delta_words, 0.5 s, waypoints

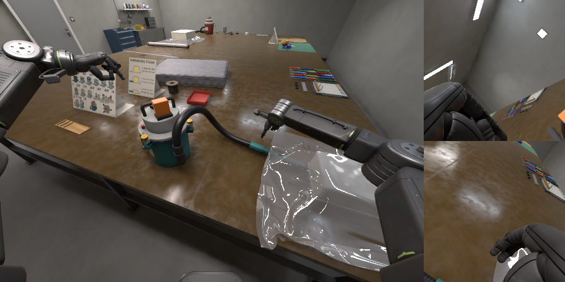R 257 432 529, -15 98 9, 54 0 84, 64, tips 13 1 105, 20 77 105, 6 77 105, -8 34 56, -18 33 50. L -310 171 503, 55 77 34, -65 64 -40, 0, tips 18 -37 68, 15 -40 104, 5 -37 62, -9 -34 56, -19 -33 50. Base. Head 0 43. Camera 569, 0 68 73, 100 0 0

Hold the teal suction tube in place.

R left 3 down 68 away 1 tipaway 0 open 1t500500500i500500500m500500500r500501500l500500500 L left 3 down 124 near 1 tipaway 0t500499500i500500500m500501500r500500500l500501500 E501500
